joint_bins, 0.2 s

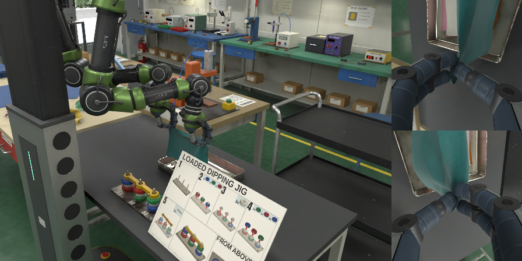R joints 30 -21 120 -5 -109 -26, 331 -348 220, 46 -4 -89, 88 -9 46, 0, tips 0 -8 146, 12 5 147, -12 6 147. L joints -58 7 92 10 -106 54, 352 -145 220, 47 -4 -88, -88 8 -47, 0, tips 0 4 144, 12 -8 147, -12 -13 145. Torso joints 840. Base. Camera -624 -1131 814, 69 60 -41, 66 -75 2

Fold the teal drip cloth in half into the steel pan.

131 128 128 127 129 125 0 128 128 128 128 128 128 128 128 128 127 129 127 128 129 129 0 128 128 128 128 128 128 128 128 128 128 128 128 128
